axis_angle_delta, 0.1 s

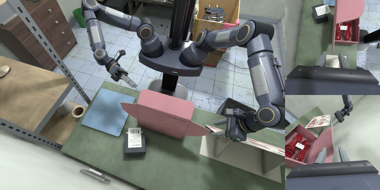R 516 -94 346, 35 91 -23, 53 1 85, 40. L 590 316 307, 0 -41 -91, -100 1 0, 40. Base. Camera 880 119 933, -47 -22 -85, -35 94 -5

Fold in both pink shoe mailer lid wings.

right position: 0.9 -1.0 -0.2; rotation: -0.44 0.86 -0.27 9.5
left position: 0.0 0.0 0.0
base: 0.0 0.0 0.0
